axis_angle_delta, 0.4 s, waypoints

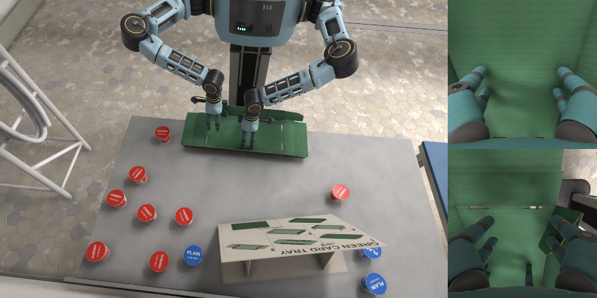R 374 -130 899, 0 0 -100, -100 0 0, 80, tips 19 -48 131, 19 48 131, -19 46 131, -19 -48 131. L 416 19 865, 0 0 -100, 100 -1 0, 100, tips 19 58 131, 19 -58 131, -19 -58 131, -19 58 131. Base. Camera 1021 -24 1799, -49 -5 -87, -11 99 1

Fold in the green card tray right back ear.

right position: 3.6 -3.3 3.9; rotation: 0.14 -0.99 -0.01 2.1; gripper: 8.0; index: 0.0 0.0 0.0; middle: 0.0 0.1 0.0; ring: 0.0 0.0 0.0
left position: 0.0 0.1 -0.6; rotation: -0.31 -0.86 -0.40 0.4; gripper: 8.5; thumb: 0.0 0.0 0.0; index: 0.0 0.4 0.1; middle: 0.0 0.1 0.1; ring: 0.0 0.0 -0.1
base: 0.0 0.0 0.0
